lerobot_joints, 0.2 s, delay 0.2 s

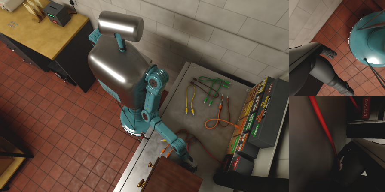R joints -22 2 107 101 15 -57 -44, -225 -685 1061, -60 -24 -76, 37 -93 0, 3, tips 18 33 105, 19 60 107, 6 43 72. L joints 6 6 -32 24 17 -39 25, 93 230 658, -75 -4 -66, -65 -16 75, 96, tips 15 12 123, 21 -106 124, 4 -106 125. Torso joints 525. Base. Camera -353 -504 2282, 27 28 -92, 64 -77 -5
{"right_j1.pos": -22.3, "right_j2.pos": 2.1, "right_j3.pos": 106.5, "right_j4.pos": 101.4, "right_j5.pos": 14.7, "right_j6.pos": -56.9, "right_j7.pos": -44.4, "right_grip.pos": 3, "right_thumb_x.pos": 17.8, "right_thumb_y.pos": 33.2, "right_thumb_z.pos": 105.3, "right_index_x.pos": 18.7, "right_index_y.pos": 59.8, "right_index_z.pos": 106.8, "right_middle_x.pos": 6.5, "right_middle_y.pos": 43.2, "right_middle_z.pos": 72.0, "left_j1.pos": 5.5, "left_j2.pos": 5.9, "left_j3.pos": -32.5, "left_j4.pos": 24.5, "left_j5.pos": 17.1, "left_j6.pos": -38.8, "left_j7.pos": 25.0, "left_grip.pos": 100, "left_thumb_x.pos": 15.2, "left_thumb_y.pos": 12.0, "left_thumb_z.pos": 123.1, "left_index_x.pos": 21.2, "left_index_y.pos": -105.7, "left_index_z.pos": 124.2, "left_middle_x.pos": 4.1, "left_middle_y.pos": -106.2, "left_middle_z.pos": 125.3, "t1.pos": 525.4, "forward.pos": 0.0, "left.pos": 0.0, "turn_left.pos": 0.0}

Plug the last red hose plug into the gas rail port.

{"right_j1.pos": -22.7, "right_j2.pos": 2.1, "right_j3.pos": 106.7, "right_j4.pos": 103.5, "right_j5.pos": 14.8, "right_j6.pos": -59.2, "right_j7.pos": -43.9, "right_grip.pos": 0, "right_thumb_x.pos": 18.7, "right_thumb_y.pos": 46.0, "right_thumb_z.pos": 99.2, "right_index_x.pos": 20.5, "right_index_y.pos": 46.7, "right_index_z.pos": 100.7, "right_middle_x.pos": 6.5, "right_middle_y.pos": 43.2, "right_middle_z.pos": 67.2, "left_j1.pos": 5.5, "left_j2.pos": 5.9, "left_j3.pos": -32.5, "left_j4.pos": 24.4, "left_j5.pos": 17.1, "left_j6.pos": -38.8, "left_j7.pos": 25.0, "left_grip.pos": 100, "left_thumb_x.pos": 15.2, "left_thumb_y.pos": 12.0, "left_thumb_z.pos": 123.1, "left_index_x.pos": 21.2, "left_index_y.pos": -105.6, "left_index_z.pos": 124.2, "left_middle_x.pos": 4.1, "left_middle_y.pos": -106.2, "left_middle_z.pos": 125.3, "t1.pos": 525.4, "forward.pos": 0.0, "left.pos": 0.1, "turn_left.pos": 0.0}
